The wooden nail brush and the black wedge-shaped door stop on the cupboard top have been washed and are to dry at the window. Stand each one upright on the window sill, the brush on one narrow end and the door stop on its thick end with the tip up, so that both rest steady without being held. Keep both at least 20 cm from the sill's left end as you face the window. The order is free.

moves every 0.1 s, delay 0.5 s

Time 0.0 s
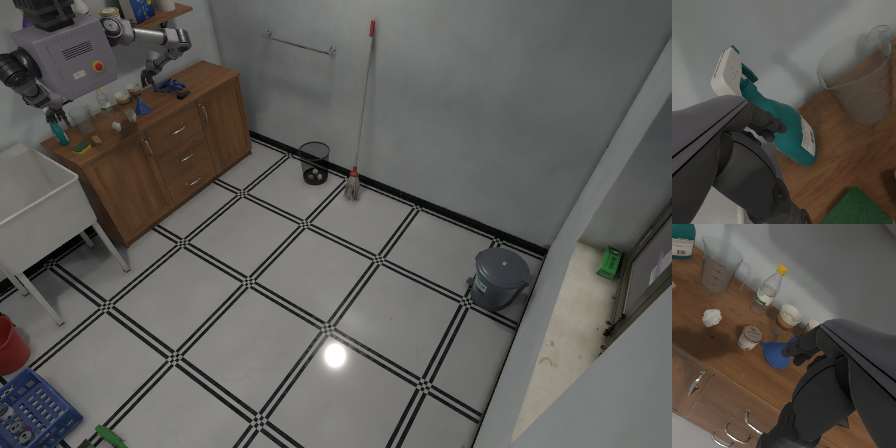C546 R213801827500600500416500554096t515488623i526605624m505606625r484606622l460602603e296712781 L094825769500600500584500446096t515512623i526395624m505394625r484394622l460398603e143737688

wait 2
Rr501490501l500498501
Rr504458494l505476507
Rr505437467l511447495
Rr503450447l512440467
Rr501479458l507463454
Rr500497480l501491467
Rr500499493l499502485
Rr500500495l500501494
Rl500500496
Lr501511501l500502501
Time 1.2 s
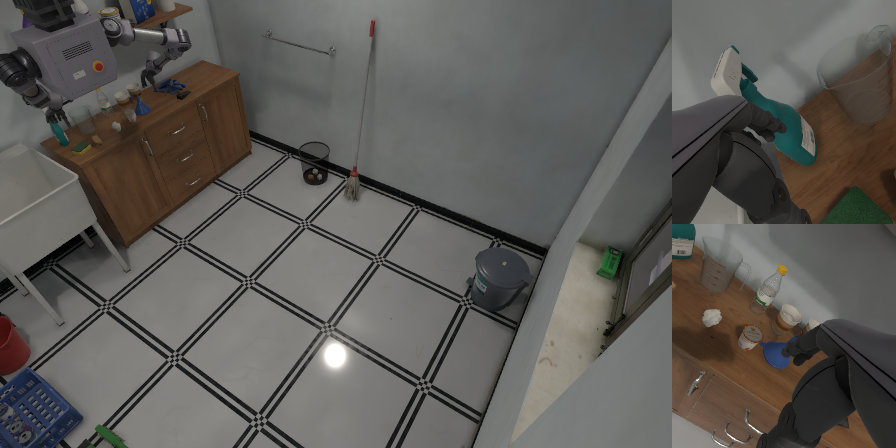C546 R213801827500600500416500554096t515488623i526605624m505606625r489542590l472547597e296712781 L094825769500600500584500445096t515512623i526395624m505394625r484394622l460398603e143737688

Lr504542494l505524507
Lr505563467l511553495
Lr503549448l512560467
Lr501521458l507537454
Lr500503480l501509467
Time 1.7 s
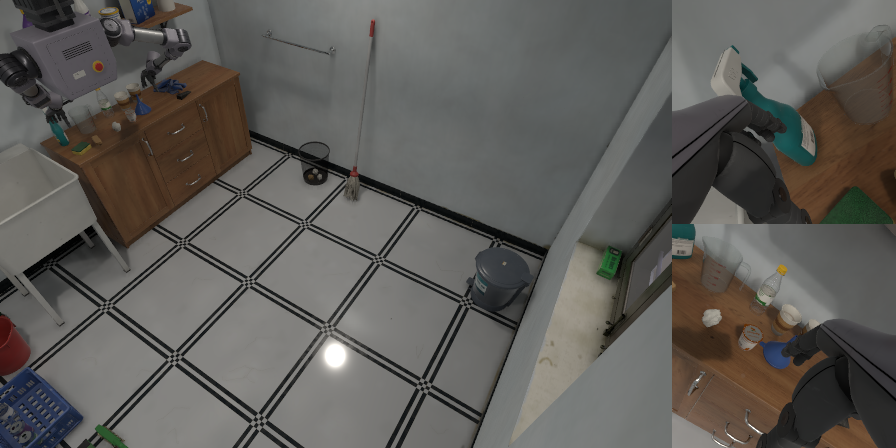C546 R213801827500600500416500554096t515488623i526605624m505606625r489540566l473538560e296712781 L094825769500600500584500445096t515512623i526395624m505394625r484394622l460398603e143737688

Lr500501493l499498485
Lr500500495l500499494
R500504498t500503501i500497501m500496500 L497503493500497499500t500497501i500503501m500504500l500500496
R499509493499501500500t500507501i499493501m500493500 L492508483499494499500t500493501i499507501m500507500
R498515488499502499500t500510501i499490501m500490500 L487513469497489498500t500490501i499510501m500510500
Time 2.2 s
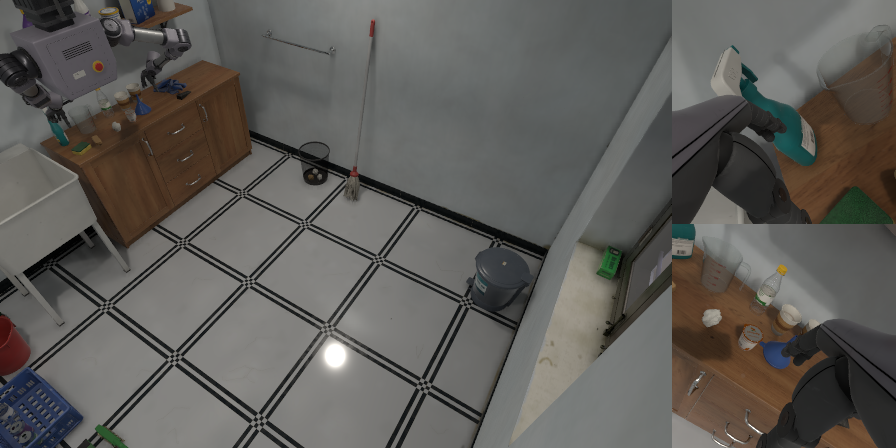C546 R213801827500600500416500554096t515488623i526605624m505606625r489540566l473538559e296712781 L094825769500600500584500446096t515512623i526395624m505394625r489460572l474464569e143737688

R497519486498502499500t500511500i499490500m500490500 L483516461497486497500t500489500i499510500m500510500
R496522484498502499500t500510500i499491500m500489500 L483517455497484497500t500490500i499509500m500511500
R496525482497502500500t500510500i499490500m500489500 L483518450496483497500t500490500i499510500m500511500
R496528480496502500500t500506500i500496500m500495500 L485517447496482498500i499510500m500511500
R496528480495501501500t500505500i500497500m500495500 L486515447496482498500t500494500i500503500m500505500
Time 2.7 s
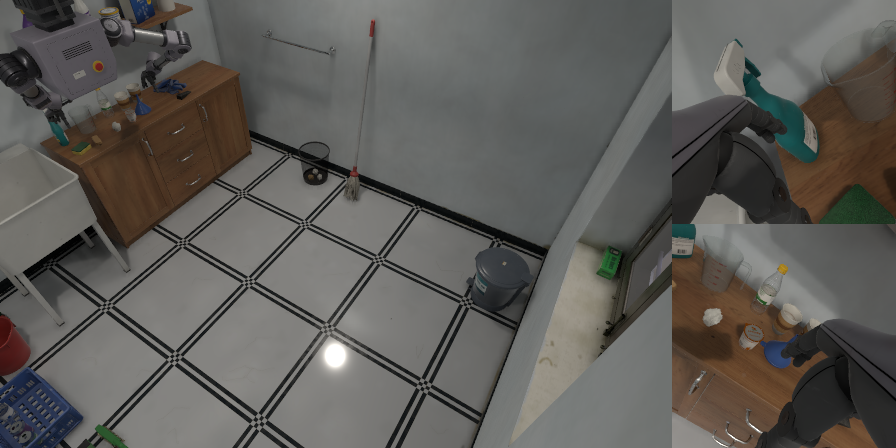C546 R213803825500600499417501555092t515493624i525599626m505601625r489540566l473538559e296719776 L092827764501600499587498450092t515507624i525401626m505399625r489460566l473462560e144740685

R497528480495500501500t500504500m500498500 L488513447496483499500t500495500i500503500m500505500
R497529479495500502500t500515499i500493500m500492499r500501498l500500498 L489511445496483499500t500496500i500503500
R497529479495500502500t500501500i500498500m500499500r500501500l500499500 L492510445496483500500t500496500i500502500
R497530479494499503500l500500501 L493508443496482500500t501485498i499507499m500508498r500500497l500500498
R497530480494499504500r500499501l500500501 L495506443496482501500t500499500i500501500m500501500r500500499l500501500
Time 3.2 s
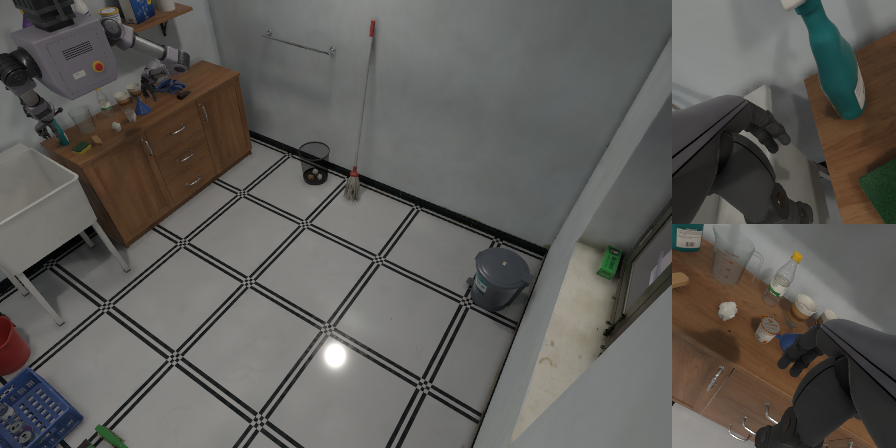C546 R211815816501600494419504558065t515507624i524586626m505587625r489540566l473538559e292737761 L084835740507600495597492478061t515492624i524416626m505416625r489460566l473462559e146750673

R497529481494498505500 L497504445496483501500m500498501l500500501
R497528480494498506500 L499502443496483502500m500496501r500500502l500500501
R497527481494498506500 L500499443495483502500r500500501
R498524483495498506500 L502497446495484503500
R498521485496498506500 L503496450496485503500
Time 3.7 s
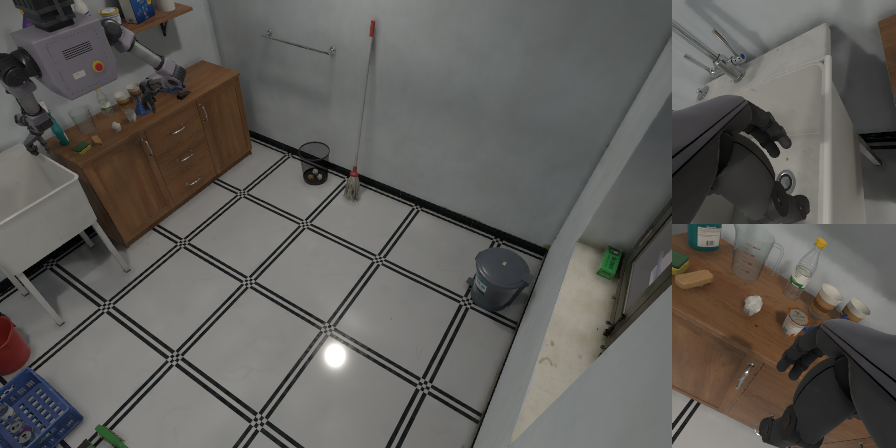C546 R209829806497599485418506557055t515513624i524583626m505583625r489541566l473537559e287745752 L080840714510599491599490506048t516484624i523420626m505422625r489460566l473462559e149756662

R499518488497498505500 L504495457497488503500
R499516489497498505500 L504495464497490502500
R499510493 L503496477498493501500
L501498490
R500501500
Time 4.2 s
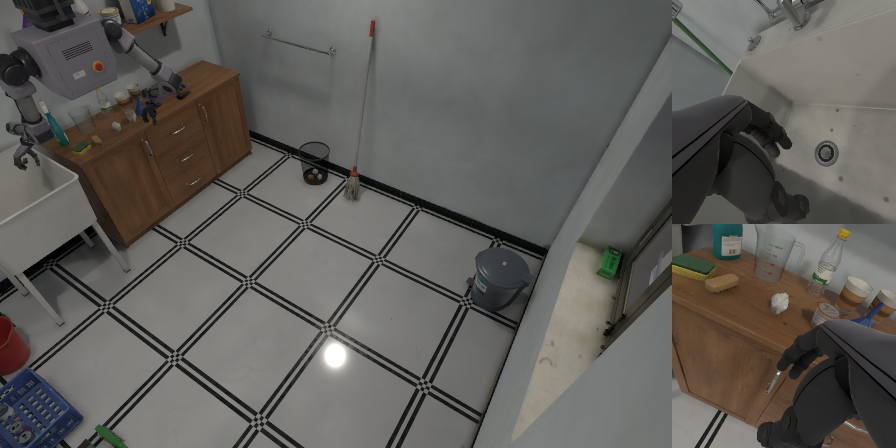C546 R207844796487596474415503553059t515510624i524584626m505584625r489540566l473538559e280752747 L079840683510599487592496538052t515487624i523420626m505420625r489460566l473462559e156763644

L500500501499500500500
hold
hold
hold
L500500500 B500498500
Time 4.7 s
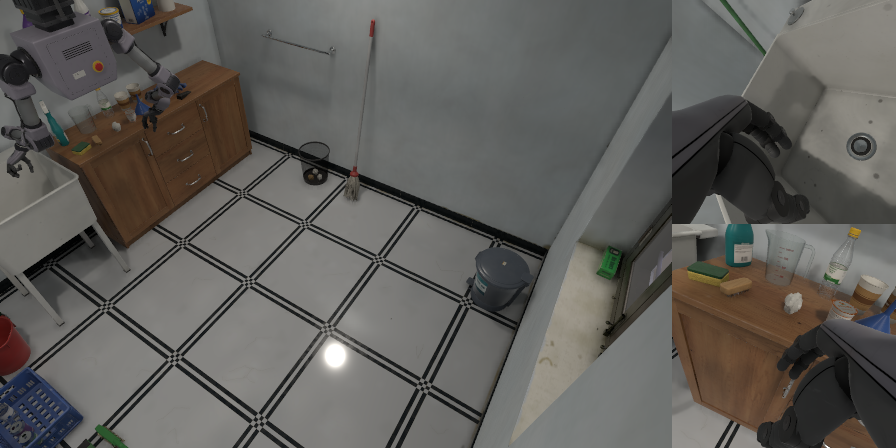C546 R207849791483594471414500551059t515510624i524584626m505584625r489540566l473538559e278753747 L081838670509599486587499550052t515487624i523420626m505420625r489460566l473462559e158764637

B502493501
B504485503
B506477505
B508470506
B510462508
B512456509
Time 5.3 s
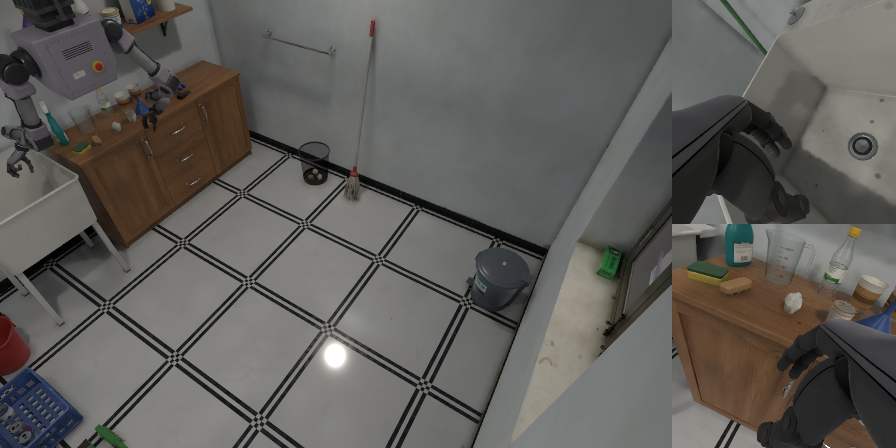C546 R207850792483594471414500551059t515510624i524584626m505584625r489540566l473538559e278753748 L081838670509598485587500550052t515487624i523420626m505420625r489460566l473462559e158764639

B513450510
B514445511
B516440512
B517435514
B518432514
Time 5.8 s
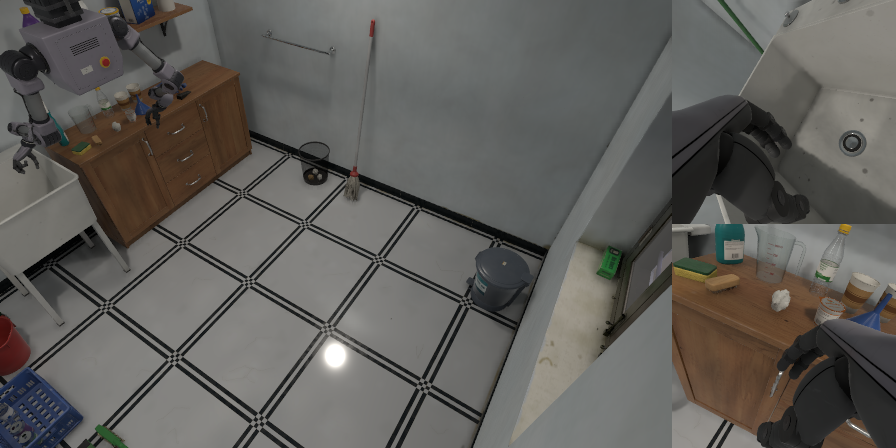C546 R209850803483594471413500550059t515510624i524584626m505584625r489540566l473538559e281753760 L085838680509598485586500551052t515487624i523420626m505420625r489460566l473462559e163764649

B519430514
B520427515
B520427515
B519427515
B520426515
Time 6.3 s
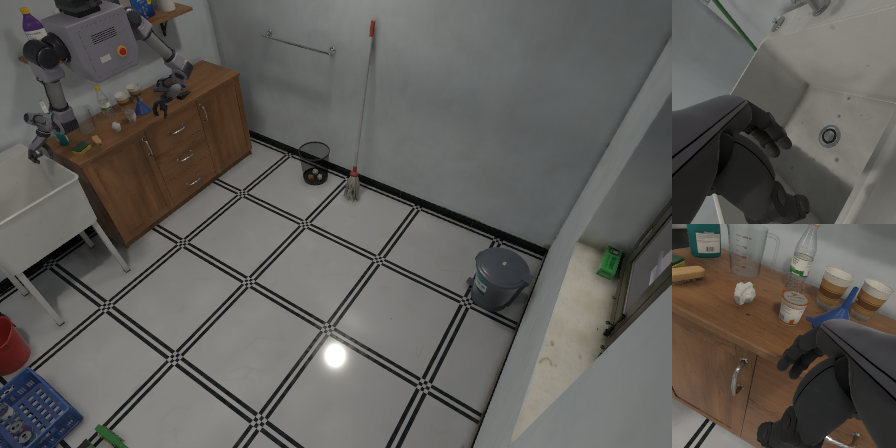C546 R212849832484594470411500546059t515510624i524584626m505584625r489540566l473538559e286753791 L094838703510598486584500555052t515487624i523420626m505420625r489460566l473462559e173764675

B519429514
B519430514
B518433514
B517437513
B515443512
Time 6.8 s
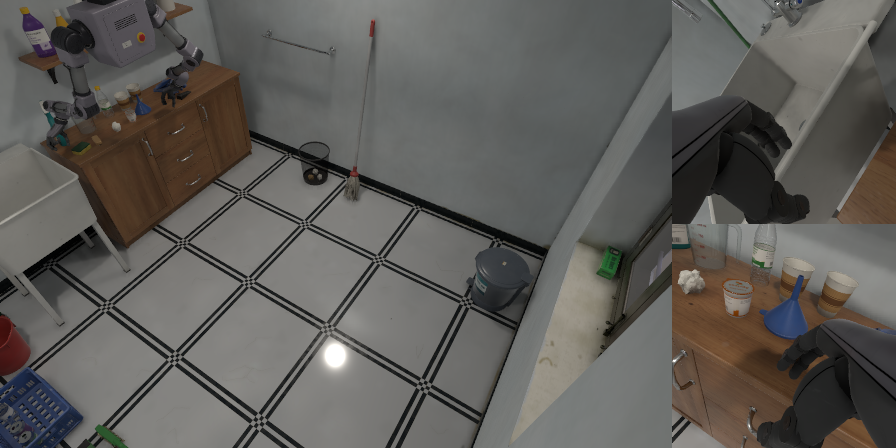C546 R216849872486594469409500541059t515510624i524584626m505584625r489540566l473538559e292753840 L105838736511598486580500560052t515487624i523420626m505420625r489460566l473462559e186764716

B514447511
B512453510
B511458508
B509465507
B507472505
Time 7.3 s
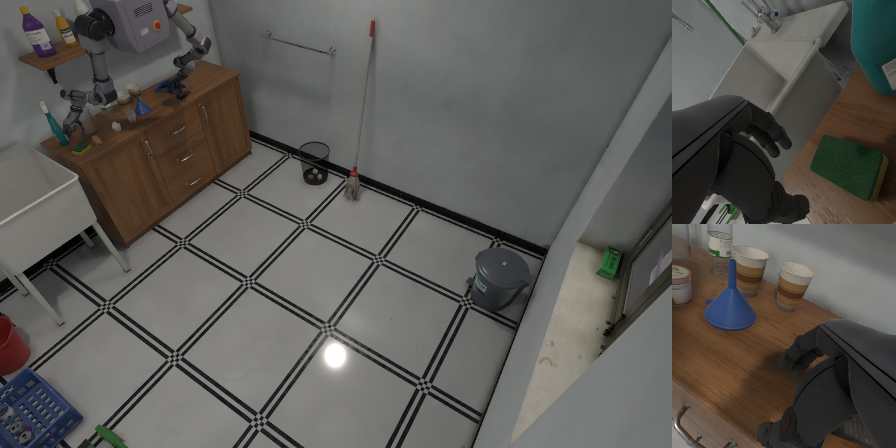C546 R217849903488594469407500537059t515510624i524584626m505584625r489540566l473538559e294753870 L112838763511598487578500563052t515487624i523420626m505420625r489460566l473462559e193764743

B505480504
B503488503
hold
hold
hold
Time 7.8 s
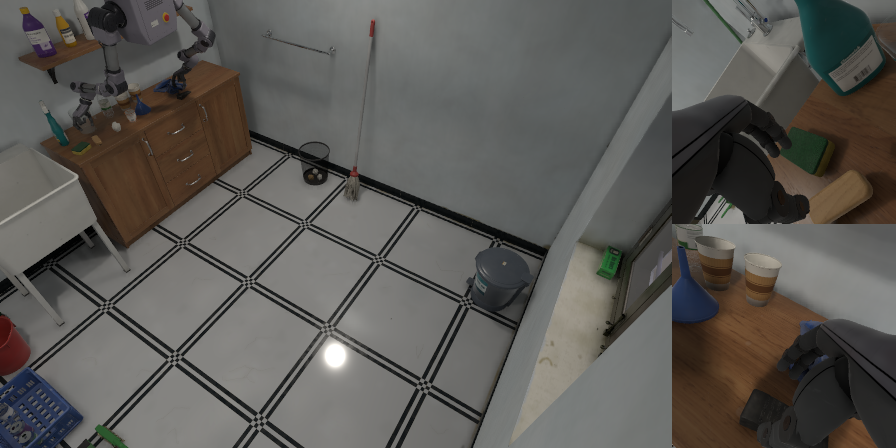C546 R217849926489594468406500534059t515510624i524584626m505584625r489540566l473538559e295753895 L116838782512598487576500566052t515487624i523420626m505420625r489460566l473462559e198764765

hold
R500501500 L500502500
R501507497 L500510499
R501514495 L501519499
R501519494500501500500 L501527499
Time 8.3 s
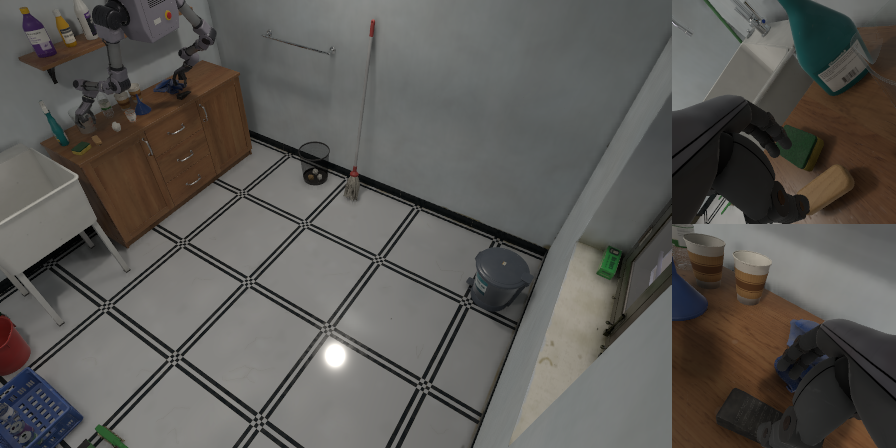C546 R216849931489594468406500533059t515510624i524584626m505584625r489540566l473538559e295753902 L117838786512598487575500566052t515487624i523420626m505420625r489460566l473462559e200764770

R501521494 L501531498
R501522495 L500532498
R500521496 L501532498
R499518497 L501527499
R499514498499500500500 L501522499
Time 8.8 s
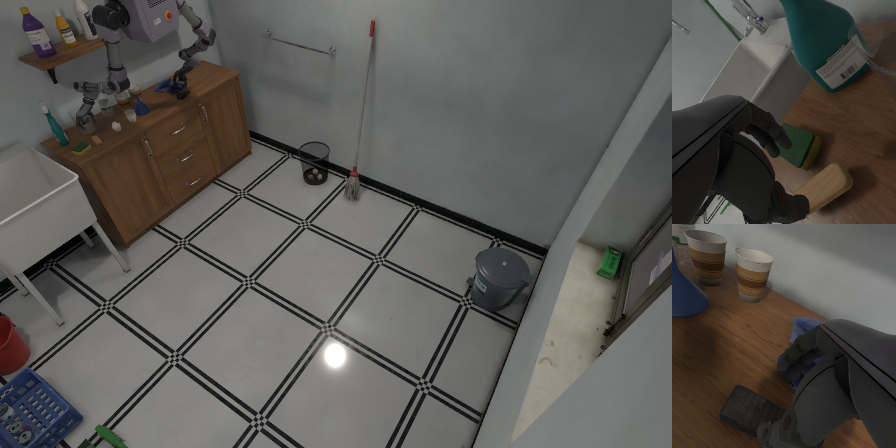C546 R217852930489594468406500533059t515510624i524584626m505584625r489540566l473538559e293754901 L117842786512598487575500566052t515487624i523420626m505420625r489460566l473462559e198764771

R499511498 L501516499
R500508499500500500500 L500511499
R500505499 L501506499
L500502499500501500500
R500500500
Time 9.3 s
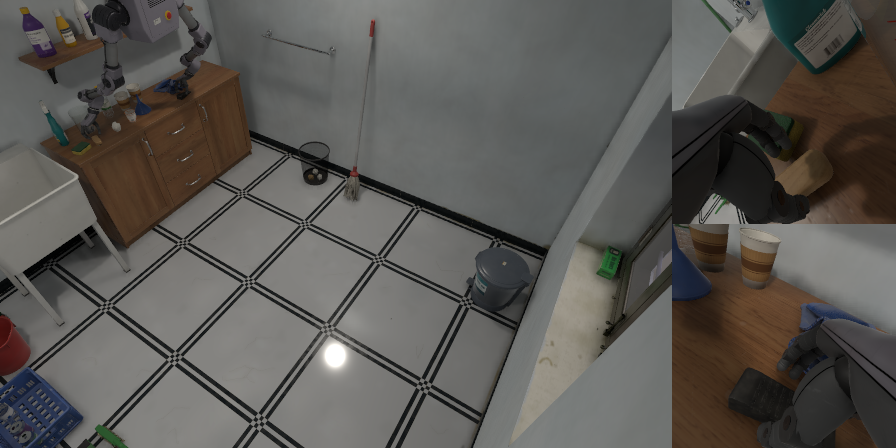C546 R217863927488594468406500534059t515510624i524584626m505584625r489540566l473538559e284758899 L118859785512598487575500566052t515487624i523420626m505420625r489460566l473462559e188760776

L500500500
Rt500503500i500499500m500498500 Lt500498500i500502500m500502500
Rt500506500i500496500m500495500 Lt500494500i500505500m500505500
Li500505500m500505500
Rt500505500i500496500m500495500 Lt500495500i499506500m500505500
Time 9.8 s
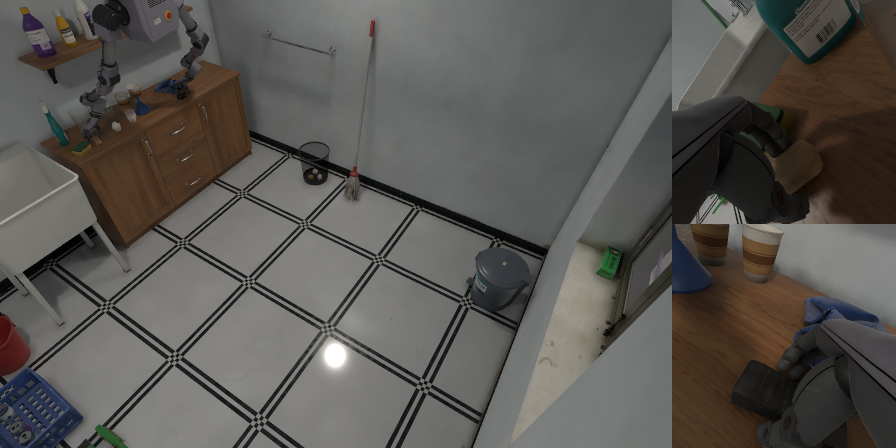C546 R216866927488594468406500534059t515510624i524584626m505583625r489540566l473538559e281759899 L118863785512598487575500566052t515487624i523420626m505420625r489460566l473462559e185759777

Rt500504500i500495500m500495500 Lt500496500i499506500m500505500
Rt500504500i500495500m500495500 Lt500496500i499506500m500505500
Rt500503500i499494500m500495500 Lt500496500i499507500m500505500
Rt500504500i499494500m500495500 Lt500496500i499507500m500505500
Rt500499500i499494500m500499500 Lt500499500i500503500m500501500
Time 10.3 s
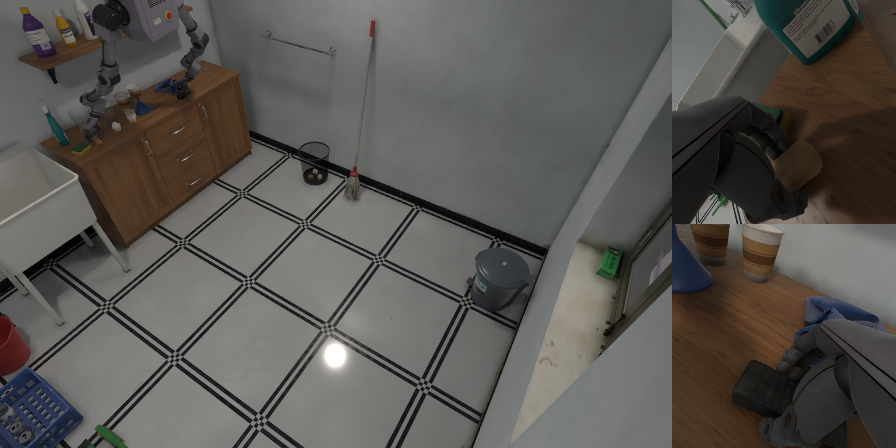C546 R216866927488594468406500534050t515515624i523580626m505579625r489540566l473538559e282759899 L118863785512598487575500566042t515482624i523424626m505425625r489460566l473462559e185759777

Rt500504499i500497499m500498499 Lt501490498i500505498m500503498r500500499l500500499
Rt501513497i500495498m500495498r500501498l500500498 Lt502481495i499508497m500506497r500500497l500500497
Rt502522495i499492497m500491497r500500497 Lt502476494i499511497m500509497
R500498500t502522495i499490498m500491497r500500497l500500497 L500498500t502478494i499512497m500509497r500500497l500500497
R500490502i499489498m500490497r500500497 L499491500i499513497m500510497r500500497l500500498
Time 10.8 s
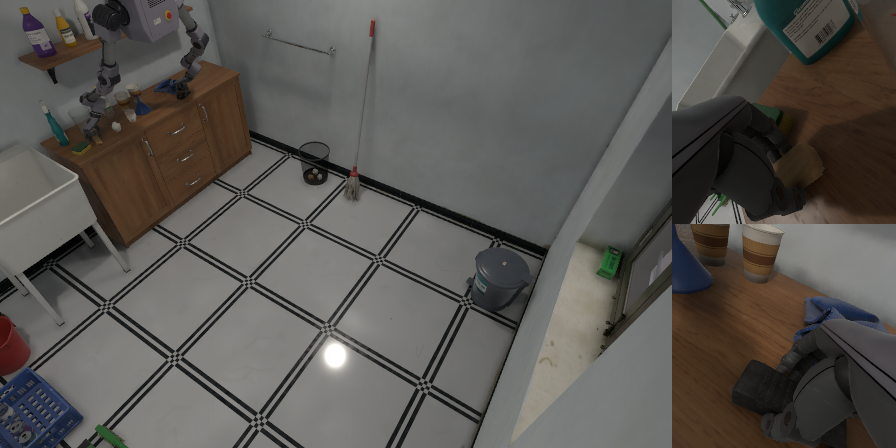C546 R216866927488594468406500534039t515519625i523573626m505573625r489540566l473538559e282759899 L118863785512598487575500566033t515480625i522432626m505431626r489460566l473462559e185759777

R501479503r500500497l500500498 L499482500r500500497l500500498
R501467503501499501500r500500497l500500498 L499473502500499501500r500500497l500500498
R499460501502497502500r500500497l500500498 L500467502500499502500
R495460497505492503500 L502463502501497506500r500499497l500499498
R491467492508488505500r500501497l500501498 L505464501501496510500
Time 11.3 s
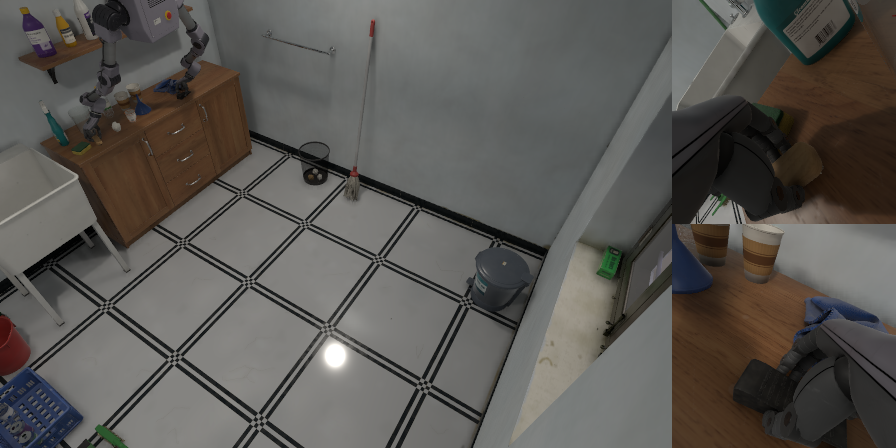C546 R216865927488594468406500534035t515522624i523572625m505572625r489540563l473538556e283759899 L118862785512598487576500566031t515477624i522432626m505431625r489460562l473462556e187760777

R489477489510486507500 L507473500501495514500
R488482488511486507500 L508482500502494516500r500499499l500499499
R488486488512486507500r500501499l500501498 L508488500502494516500
R488486487512486507500 L508488500503494517500
R489486487512486507500 L508488500503495517500t502478494r500499499l500499499
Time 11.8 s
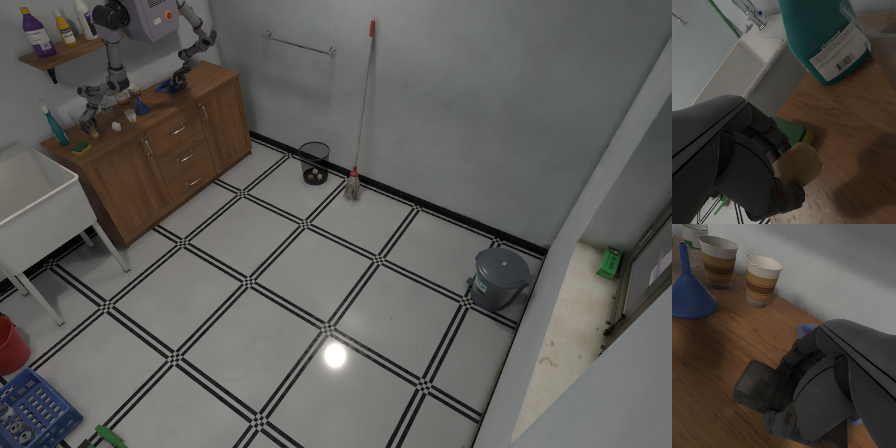C546 R215848927488595472404496527035t515522624i523571625m505572625r489540559l473538554e295754899 L118847786506599488573503568031t515477624i522432626m505431625r488459558l473462553e198763772

R488486487512487508500 L509488500504496516500
R488486487512487508500r500501499l500501500 L508488500505496516500
R489486487512488508500 L508488499505497516500
R489486488513488508500 L508488500506497516500
R489487487513488508500 L509488499506498516500
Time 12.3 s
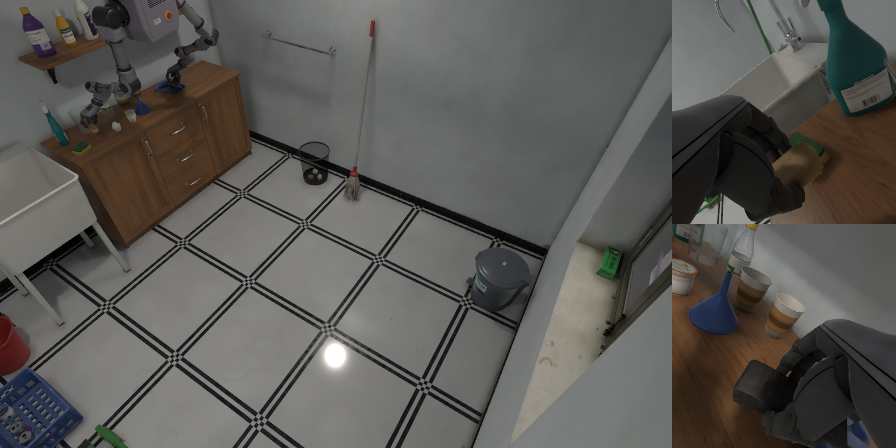C546 R209840922482598488402482500035t515522624i523571625m505571625r488542556l472539551e300752897 L121838786480598491563520575031t515477624i522432626m505431625r488458557l472461552e213766770

R488486487514489508500 L508488499507498516500
R489486487514490508500 L508488499507499516500
R489487487514490508500 L508488499508500515500
R489488487514490508500 L508488499509500515500
R489487488514490508500 L508488499510500515500
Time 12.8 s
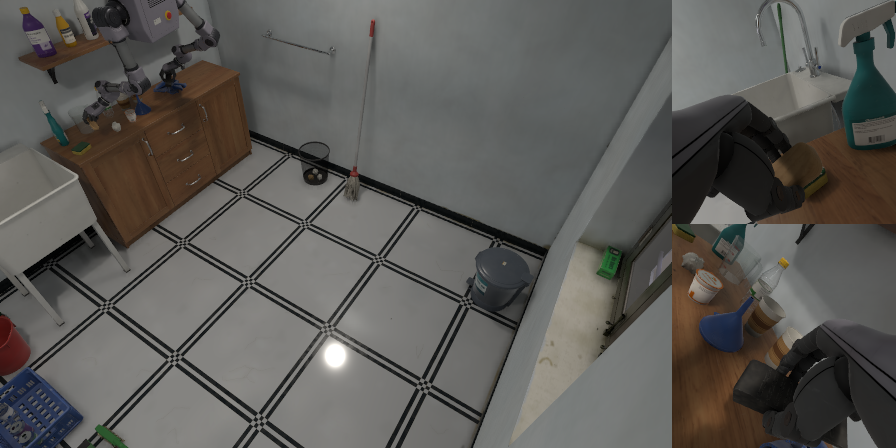C546 R203833916469595505408471473035t515522624i523571625m505571625r488543555l472540551e302752893 L124831786454589498552528581031t515477624i522432626m505431625r488457556l472460551e227766770

R489487488515491508500 L509488499510501514500
R489486488515491508500 L509487498510502514500
R489487486515492508500 L508486498510503513500
R489488488516492508500 L507487499511503512500
R489488487516492509500 L508487498512504512500
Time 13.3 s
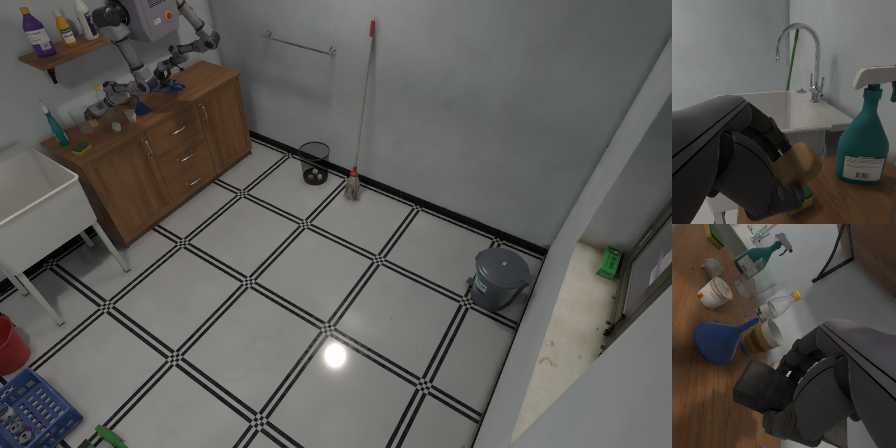C546 R197826910454586521420469449035t515522624i523571625m505571625r488543555l472540551e303753886 L128825786432573509543529586031t515477624i522432626m505431625r488457556l472460551e238764770

R489487488516493509500 L508486498512504512500
R489487488516494508500 L508485498513505511500
R488487488517494508500 L507485498514505510500
R488488488516494508500 L507486498513506509500
R489489489516495508500 L507486499513506507500
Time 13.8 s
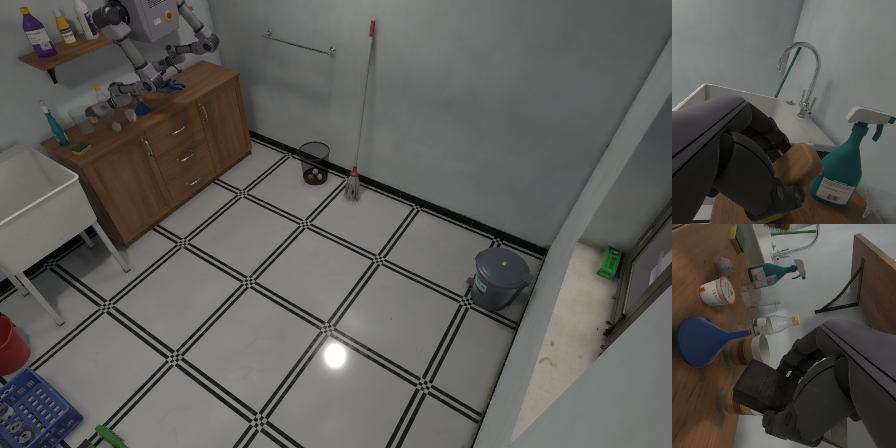C546 R190819904439571535433476430035t515522624i523571625m505571625r488543555l472540551e303754878 L131817786418552524541522589031t515477624i522432626m505431625r488457556l472460551e247761768

R489489489515496507500 L507487499512506506500
R491491490513496506500 L505488498511505505500
R493493493511497505500 L505490499509504504500
R496496497
R498498499502500501500
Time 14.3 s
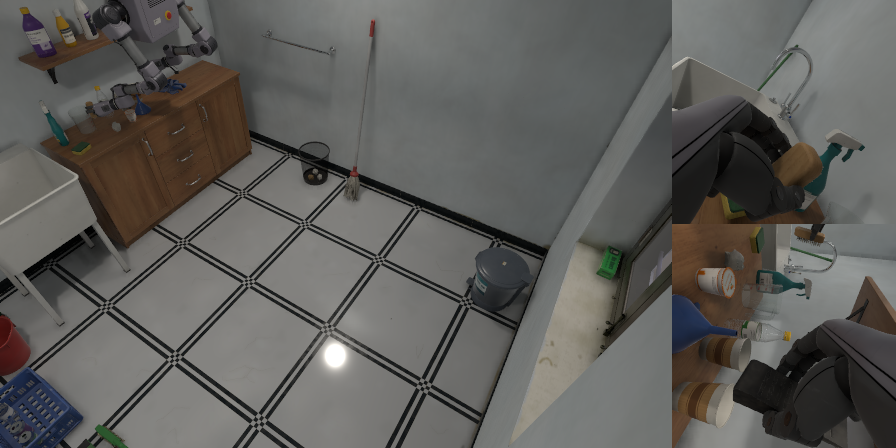C546 R184812898425549545444489418035t515522624i523571625m505571625r488543555l472540551e302755870 L135809785414530542546509588031t515477624i522432626m505431625r488457556l472460551e254759765

hold
hold
hold
B499502502
B497506505
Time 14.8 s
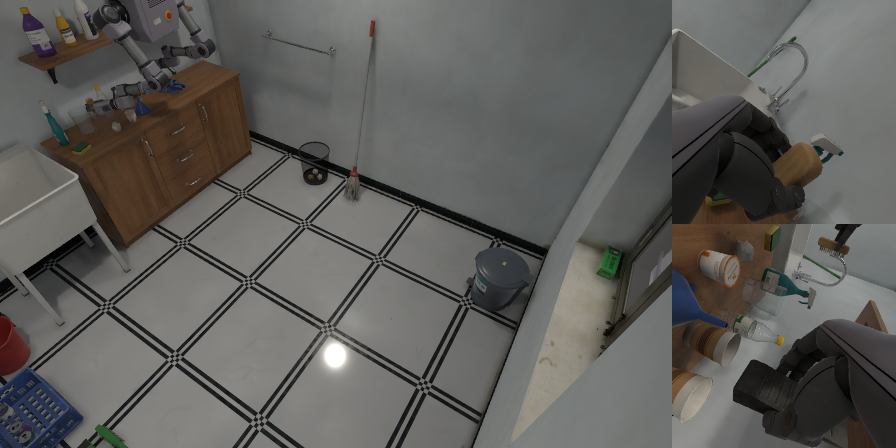C546 R180807895420535549448500415035t515522624i523571625m505571625r488543555l472540551e299756863 L138804785416518551552500585031t515477624i522432626m505431625r488457556l472460551e258757762

B495511509
B493515513
R500500499 Lt504478494i499513496 B490520518
B488524522
B486528525
B484532529
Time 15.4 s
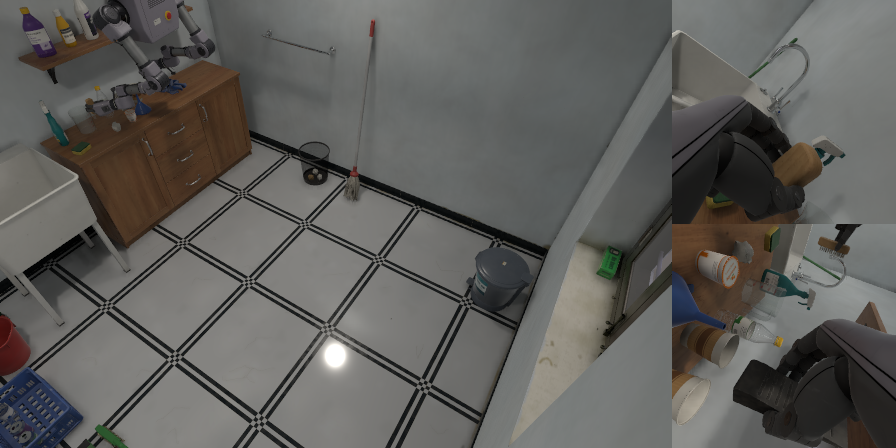C546 R180807892419534548449500414035t515522624i523571625m505571625r488543555l472540551e299756861 L138804782415518550551500586031t515477624i522432626m505431625r488457556l472460551e259757760

B482536532
B480540536
B478543538
B476546541
B474550545
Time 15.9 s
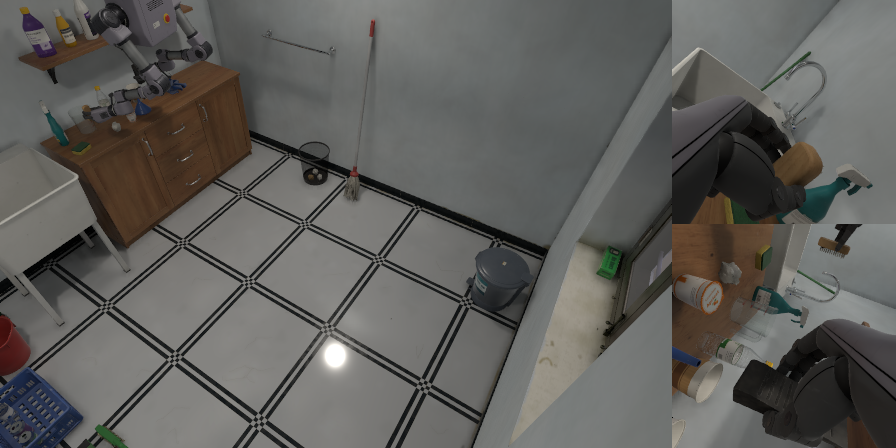C546 R176807875416534542455500411035t515522624i523571625m505571625r488543555l472540551e297756854 L142804762412518544545500590031t516477624i522432626m505432625r488457556l472460551e263757750

B472554549
Lt501478494m500509497 B471556551
B470558552
B468560554
B466563557
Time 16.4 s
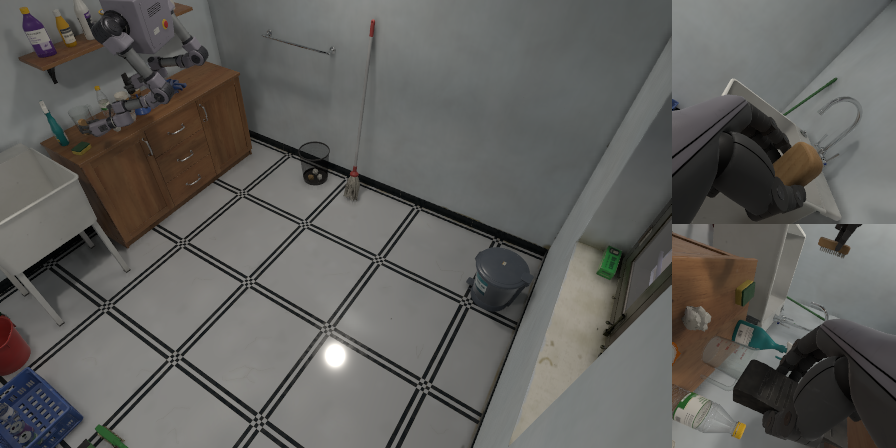C546 R172807836411534529469500405035t515522624i523571625m505571625r488543555l472540551e295756832 L155804720406518530531500595031t516477624i522432626m505432625r488457556l472460551e278757725

B464566560
B465566560
B464568562
B463569563
B462570563
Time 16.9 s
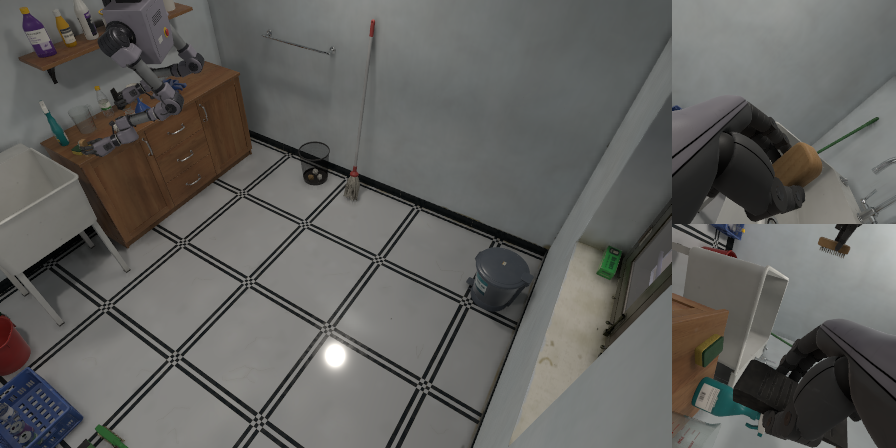C546 R174807793407534514485500401035t515522624i523571625m505571625r488543555l472540551e296756813 L177804675403518514514500599030t515477624i522432626m505431625r488457556l472460551e295757704

B462570563
B462570563
B462571565
B462571565
B462569563
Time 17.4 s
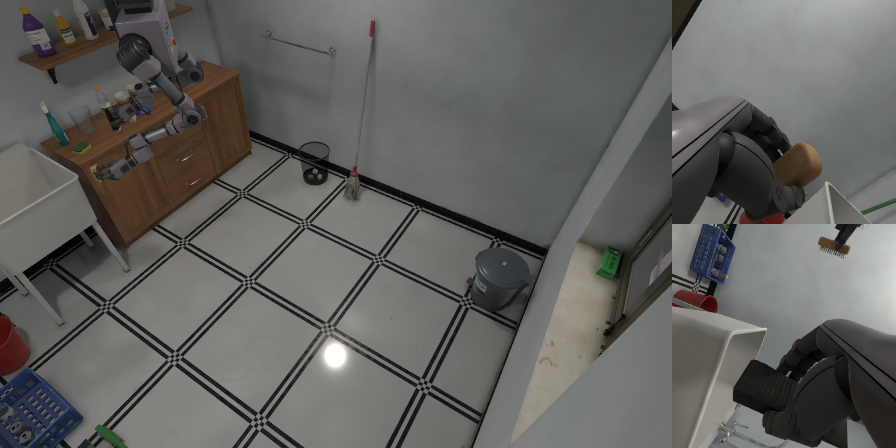C546 R190807733406534491509500400035t515522624i523571625m505571625r488543555l472540551e304756779 L222804619402518490490500599030t515477624i522432626m505431625r488457556l472460551e332757673

B462569563
B464568562
B464567561
B466564558
B466563557
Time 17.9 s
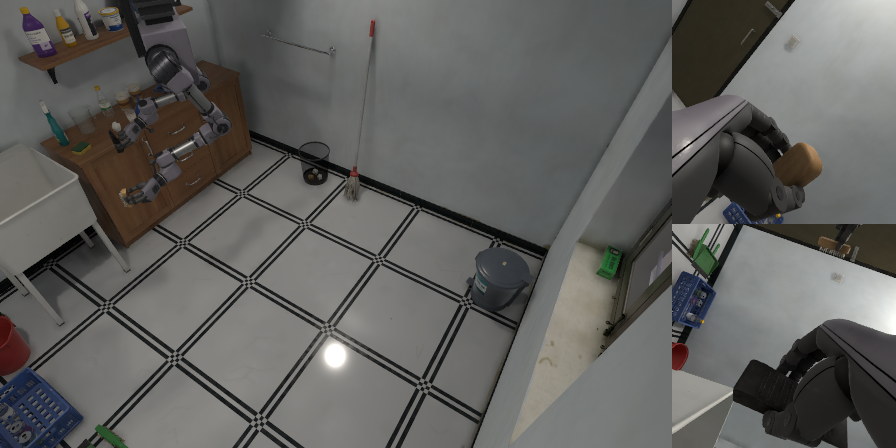C546 R218807682411534470531500405035t515522624i523571625m505571625r488543555l472540551e319756752 L274804579407518468468500595030t515477624i522432626m505431625r488457556l472460551e369757656

B468561555
B469558552
B471554549
B473552548
B475549545
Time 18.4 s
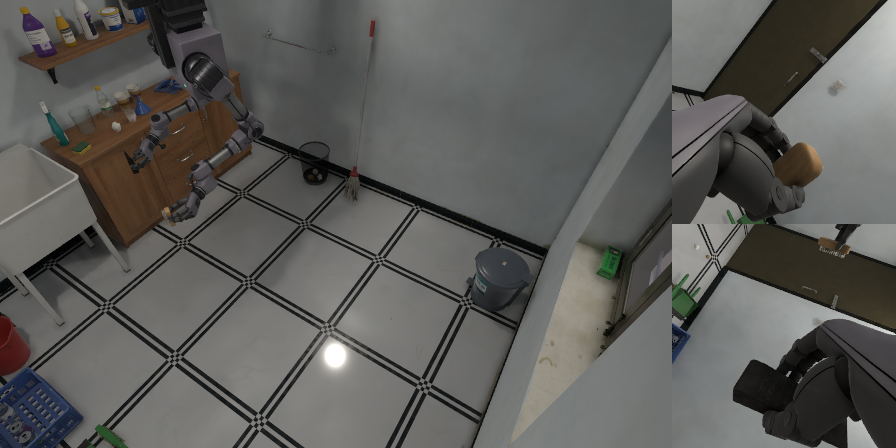C546 R254807641419534452551500414035t515522624i523571625m505571625r488543555l472540551e337756731 L331804552416518449448500586030t515477624i522432626m505431625r488457556l472460551e408757647

B476548543
B477544539
B480540535
B482536532
B484532529
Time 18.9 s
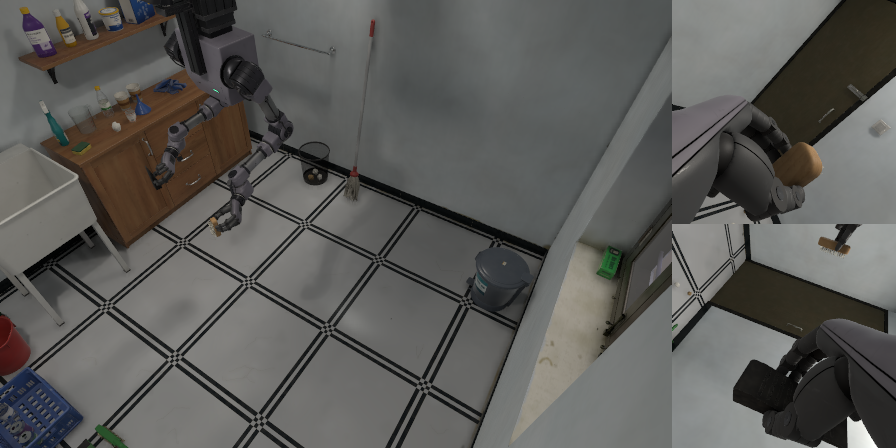C546 R286807615428534440564500423035t515522624i523571625m505571625r488543555l472540551e352756719 L376804540425518436435500576030t515477624i522432626m505431625r488457556l472460551e434757647

B486528525
Lt504478494 B489523521
B490520518
B493515514
B495511509
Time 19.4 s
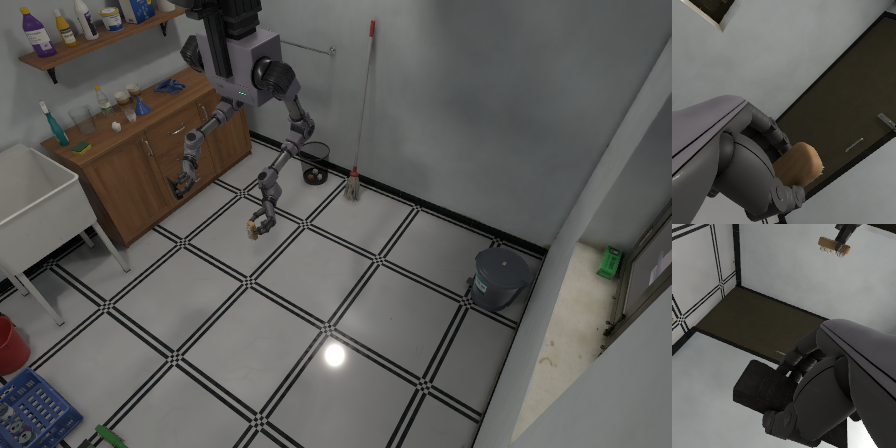C546 R318807597437534430574500433035t515522624i523571625m505571625r488543555l472540551e370756709 L418804535435518427425500567030t515477624i522432626m505431625r488457556l472460551e462757650

B497506505
B500502502
B503502503
B507504507
B512507511
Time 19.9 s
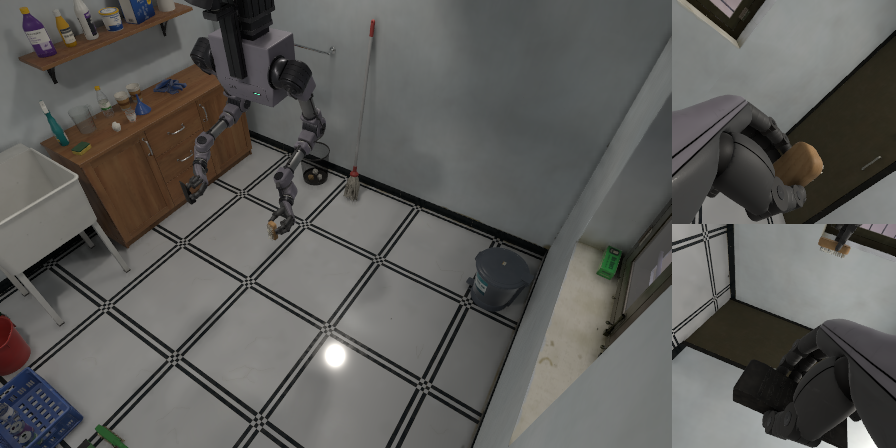C546 R331808592441534427578500437035t515522624i523571625m505571625r488543555l472540551e377756706 L434804536439518423422500562031t516477624i522432626m505432625r488457556l472460551e471757652

Lt501478494 B517510516
B521513519
B524515523
B528518527
B532520531
